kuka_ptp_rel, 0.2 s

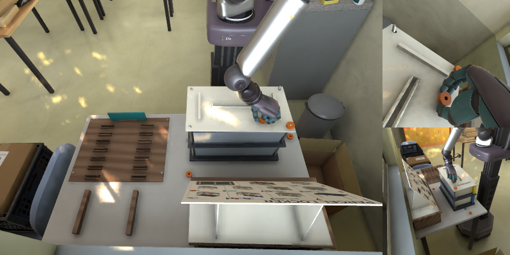R joints -29 59 -37 119 -85 -67 16, 389 91 256, 0 0 -100, 8 100 0, 23, tips 15 29 124, 24 66 125, 6 68 125, -10 43 56, -22 42 51. Torso joints 929. Base. Camera 887 -115 917, -57 -7 -82, -3 100 -6

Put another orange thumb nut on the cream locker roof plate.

GRIP(34.7)
SET_thumb({thumb_x -0.3, thumb_y -5.8, thumb_z 0.1})
SET_index({index_x 0.1, index_y 3.3, index_z 0.1})
SET_middle({middle_x 0.0, middle_y 3.7, middle_z 0.2})
SET_ring({ring_x 0.3, ring_y -1.5, ring_z 2.2})
SET_little({little_x -0.4, little_y -0.5, little_z 1.9})
